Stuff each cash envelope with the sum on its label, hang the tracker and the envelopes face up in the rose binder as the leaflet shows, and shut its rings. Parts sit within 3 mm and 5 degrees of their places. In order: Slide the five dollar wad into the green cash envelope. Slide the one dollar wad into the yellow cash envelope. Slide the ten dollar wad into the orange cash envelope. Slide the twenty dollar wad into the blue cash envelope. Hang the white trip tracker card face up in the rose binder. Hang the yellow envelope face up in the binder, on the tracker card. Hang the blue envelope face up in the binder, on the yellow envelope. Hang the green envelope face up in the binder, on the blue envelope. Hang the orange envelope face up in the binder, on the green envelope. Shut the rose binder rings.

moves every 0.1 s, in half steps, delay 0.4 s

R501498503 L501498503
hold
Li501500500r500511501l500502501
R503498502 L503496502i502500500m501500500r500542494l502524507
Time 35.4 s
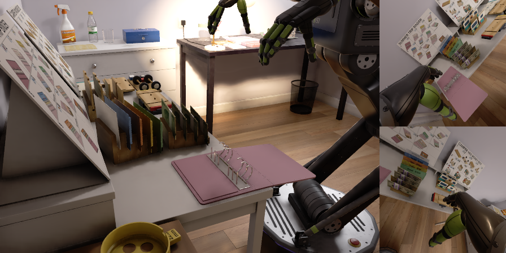C524 R533534517500600501401500489096t515488623i521606624m504606625r487607622l472604602e545490596 L556538432500600501600499510096t515512623i521394624m504394625r487393622l472396602e635531402

Lm502500500r502564467l506554496
Li502500500r503553448l507562468
L501498503r502525452l504540454
Ll502513464
hold
Lr500500498
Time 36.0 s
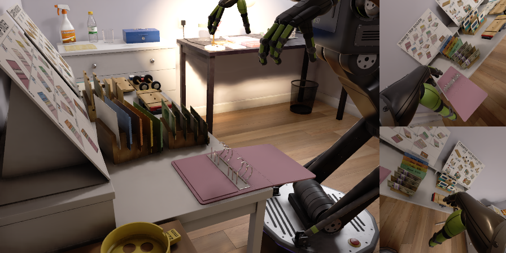C524 R533534517500600501401501489096t515488623i521606624m504606625r487607622l472604602e545490596 L556538432500600501600500510096t515512623i523395624m505394625r488448605l476435606e635531402

Lr500500499l501500498
Ri501500500r500489501l500498501
Ri502500500m501500500r500458494l502476507 Ll500500498
Rm502500500r502436467l506446496 Ll500500498
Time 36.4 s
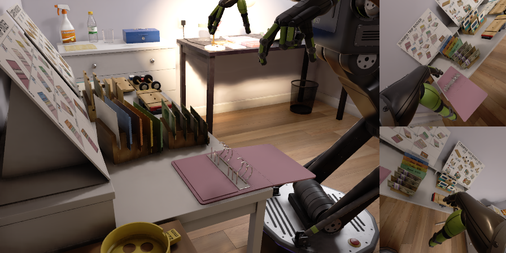C524 R533534517500600501401501489096t515488623i521606624m504606625r487607622l472604602e545490596 L556538432500600501600499510096t515512623i524395624m506394625r490460567l479461563e635531402

Rm502500500r503447447l507438468
Ri501500500r502475452l504460454 Ll500500498
hold
Rl501500485
Rr500500498l501500497
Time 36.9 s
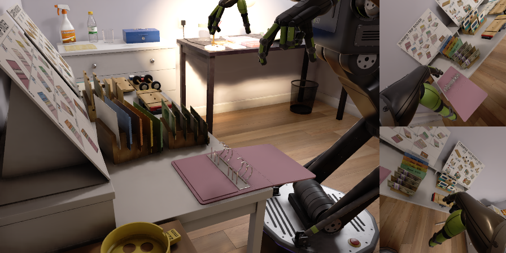C524 R533534517500600501401501489096t515488623i523605624m505606625r488552605l476565606e545490596 L556538432500600501600500510096t515512623i524395624m506394625r490460566l478461561e635531402

Rl501500498 B503503501
B510509505
Rr500500499l500500498 B519518510
Rl500500498 B527528514
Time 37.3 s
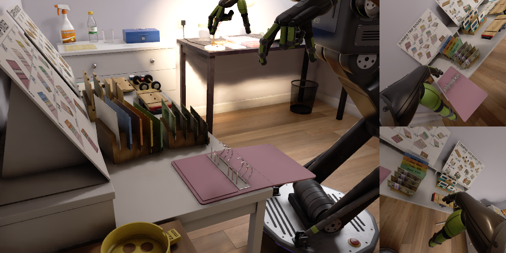C524 R533534517500600501401501489096t515488623i524605624m506606625r490540567l478539563e545490596 L556538432500600501600500510096t515512623i524395624m506394625r490460566l478461560e635531402

B534535517
B540540520
B543543522
B543544522
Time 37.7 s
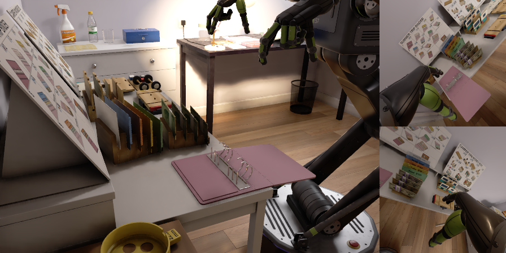C524 R529533510500600500401500487096t515488623i524605624m506606625r490540566l478539561e537490585 L554537426500600500599500512096t515512623i524395624m506394625r490460566l478461559e632531394

B541543521
B538539520
B533533517
B525525513
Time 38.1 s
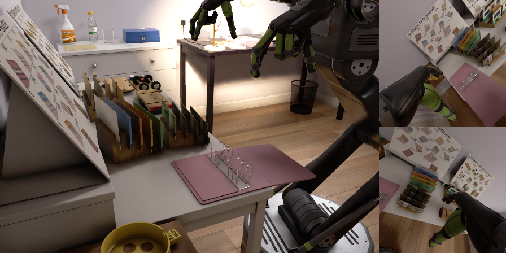C524 R514534482500600501402501481096t515488623i524605624m506606625r490540566l478539560e518490558 L544538400500600501598499518096t515512623i524395624m506394625r490460566l478461559e625531374

B517517509
B508508504
hold
hold
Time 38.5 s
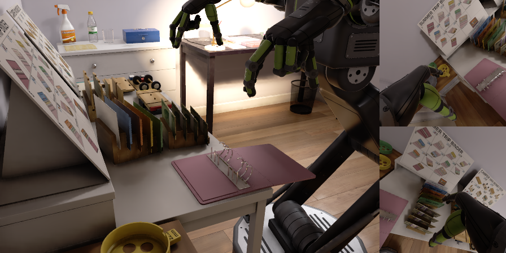C524 R504534457500600501403501476096t515488623i524605624m506606625r490540566l478539560e504490536 L538538376500600501597499523096t515512623i524395624m506394625r490460566l478461559e620531357

hold
hold
hold
hold
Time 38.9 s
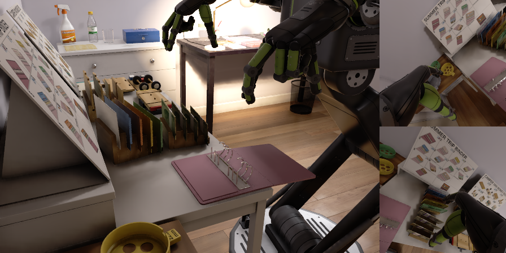C524 R502534453500600501403500475096t515488623i524605624m506606625r490540566l478539560e502490533 L537538373500600501597500524096t515512623i524395624m506394625r490460566l478461559e620531354

hold
hold
R488518509497498505500t500509501i500488501m500491500 Lt500491501i500512501m500509500
R472542514497496510500t500512501i500485501m500488500 Lt500488501i500515501m500512500
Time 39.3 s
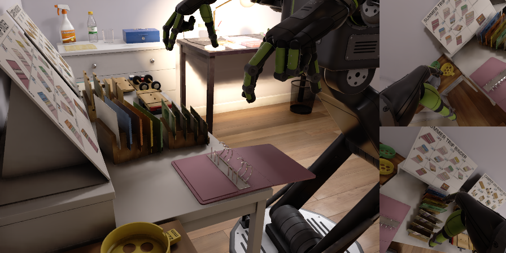C524 R502534452500600501403501475096t515488623i524605624m506606625r490540566l478539560e502490532 L537538372500600501597499524096t515512623i524395624m506394625r490460566l478461559e620531354

R461564517496496511500t500512501i500487500m500488500 Lt500488501i500513500m500512500
R455576519494496515500t500512500i500489500m500488500 Lt500488500i500511500m500512500
R457584520496496516500t500513500i500488500m500488500 Lt500487500i500512500m500512500
R464586519497496514500t500513500i500487500m500488500 Lt500487500i500513500m500512500
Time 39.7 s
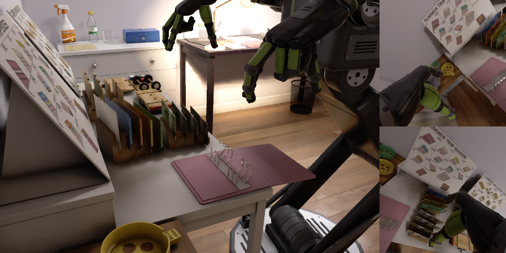C524 R500537453498600500404498474093t515492624i524599626m506602625r490540566l478539560e501493535 L537538372500600501597500524093t515508624i524401626m506398625r490460566l478461559e620531354

R472582514497496510500t500512500i500488500m500488500 Lt500488500i500512500m500512500
R481574510496496507500t500511500i500488500m500488500 Lt500489500i500512500m500512500
R490556506t500510500i500488500m500488500 Lt500490500i500512500m501512500
R498536503t500509500i500488500m500488500 Lt500491500i500512500m501512500
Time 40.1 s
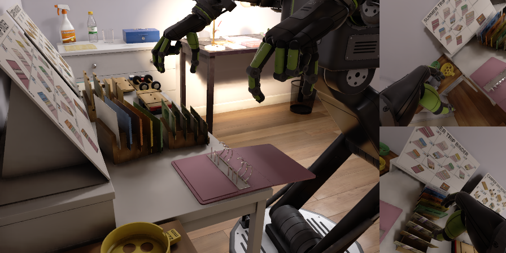C524 R490554457488599497405487471061t515508624i524582626m506586625r490540566l478539560e500504541 L537538372500600501597500524061t515492624i524418626m506414625r490460566l478461559e620531354

R501516503t500509500i500494500m500488500 Lt500491500i500506500m500512500
Rt500510500i500494500m500495500 Lt500490500i500506500m500505500
Rt500509500i500497500m500494500 Lt500491500i500503500m500506500
Rt500504500 L501498503t500497499i499505499m500503499r500500499
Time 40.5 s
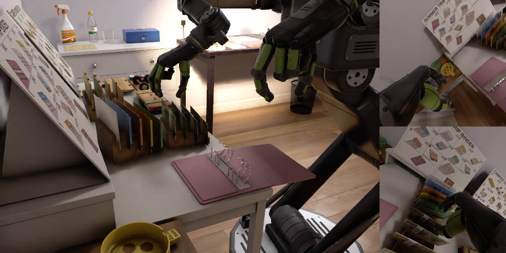C524 R486569458484599494406483469034t515521624i524568626m506572625r490540566l478539560e500511543 L537538372500600501597500524034t515479624i524432626m506428625r490460566l478461559e620531354

Ri500499500m500498500 Lt500497500i500501500m500503500
Rt500505499i500497499m500497499r500500499l501500499 Lt500495499i500503499m500502499
Rt500501500i500500499m500499500r500501500 Lt500498500i500499500m500501500
Rt500501500i500501500 Li500499500
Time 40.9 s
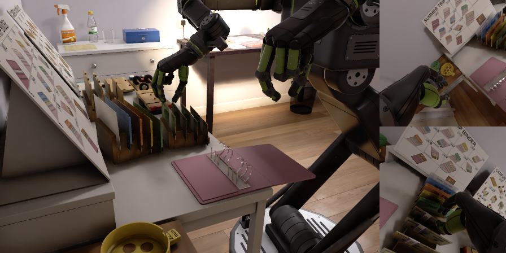C524 R486570458484599494406483469015t515532625i524561626m506563626r490540566l478539560e500512543 L537538372500600501597499524015t515468625i524439626m507438626r490460566l478461559e620531354

Rm500501500r500500501 Lr500500501
Ri500501501 Lm500499500
hold
hold
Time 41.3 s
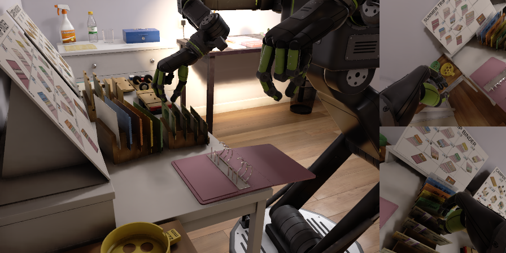C524 R486570458484599494406483469010t515534624i524559625m506560625r490540565l479539559e500512543 L537538372500600501597499524009t515465624i524441625m506440625r490460566l478461559e620531354

R503496504 L503496504
hold
L503496504
L503496504
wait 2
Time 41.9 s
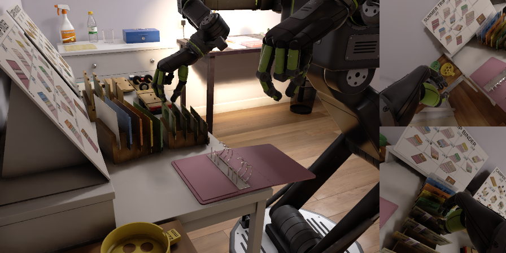C524 R486570458484599494406483469012t515533624i524561626m506561625r490540566l479539559e500512543 L537538372500600501597500524011t515466624i524440625m506439625r490460566l478461559e620531354

R503510504499500502500
R503522504498500503500
R503528502
R502526501
R501520503
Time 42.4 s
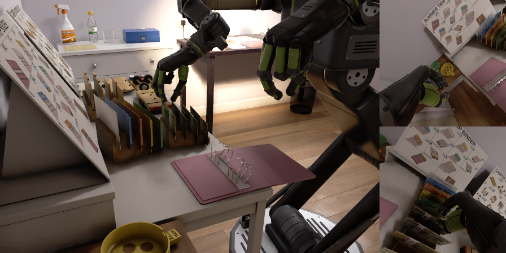C524 R486571458483598494407482469012t515533624i524561626m506561625r490540566l479539559e500512543 L537538373500600501597500524011t515466624i524440625m506439625r490460566l478461559e620531354

R501512503
R501506503
hold
hold
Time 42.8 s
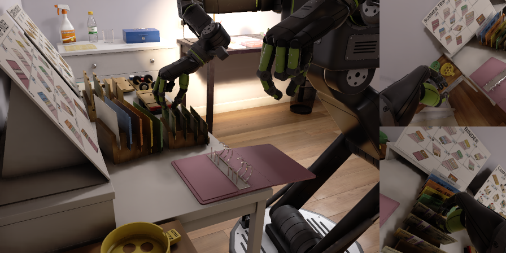C524 R486577458483598494407481469012t515533624i524561626m506561625r490540566l479539559e501516543 L537538373500600501597500524011t515466624i524440625m506439625r490460566l478461559e620531354

hold
Rt501511498i498497500m499496500
hold
Rt501511498i498496500m499497500
Rt501506499i499495499m499499500
Rt502509497i499494498
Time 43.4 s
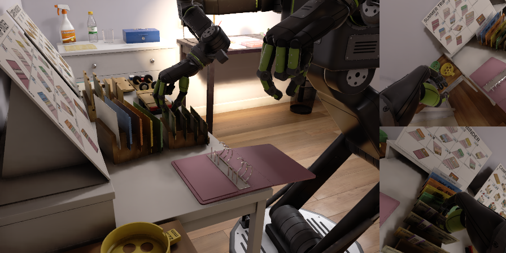C524 R486578458483598494407481469012t515534624i524561626m506560625r490540566l479539559e501516543 L537538373500600501597500524011t515466624i524440625m506439625r490460566l478461559e620531354

Rt502513495i499493497m499498499
Rt502516493m499497499
Rt502516493i499493498m499496499
Rt503517492m500494498
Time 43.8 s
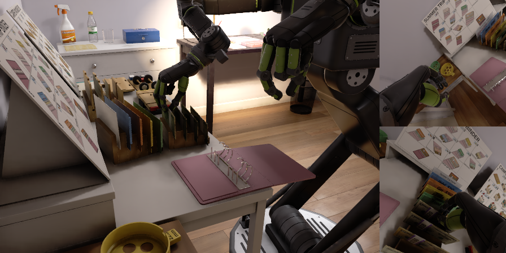C524 R486578458483598494407481469000t516543623i522557626m505558626r490540566l479539559e501516543 L537538373500600501597499524011t515466624i524440625m506439625r490460566l478461559e620531354

hold
hold
R501478503
R501456503
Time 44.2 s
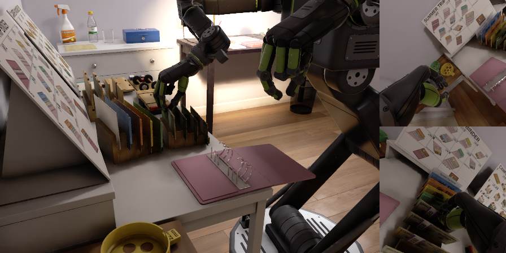C524 R486578458483598494407481469000t516546622i521558626m503559626r490540566l479539559e501516543 L537538373500600501597499524011t515466624i524440625m506439625r490460566l478461559e620531354

R501432503
R500418500501498503500
R491420500501490507500
R482434499501484510500
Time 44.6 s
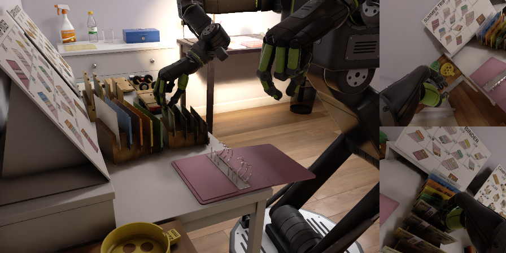C524 R486573458483598493407481469000t516546622i521559626m503558626r490540566l479539559e501514543 L537538373500600501597499524011t515466624i524440625m506439625r490460566l478461559e620531354

R474460497502478513500
R470484497503474515500
R471498498503476515500
R476500498502480513500
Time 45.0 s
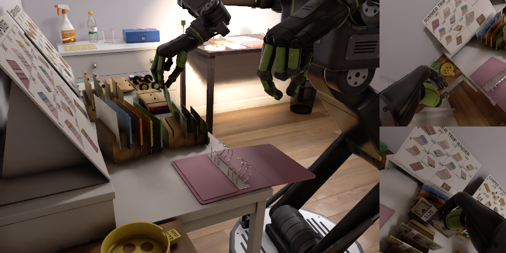C524 R484557458478597493410477463000t516546622i521559626m503558626r490540566l479539559e501504546 L537538373500600501597500524011t515466624i524440625m506439625r490460566l478461559e620531354

R484502500500484509500
R490500501499490506500
hold
R499498502
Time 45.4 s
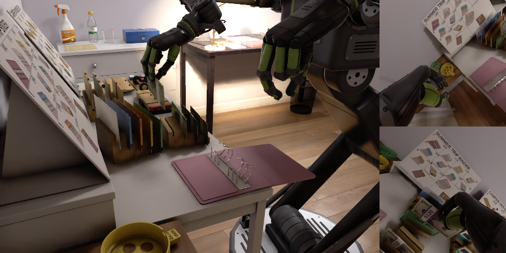C524 R477556457470595491421470447000t517546622i521559627m503557626r490540566l479539559e501503550 L537538373500600501597500524011t515466624i524440625m506439625r490460566l478461559e620531354

hold
hold
hold
hold
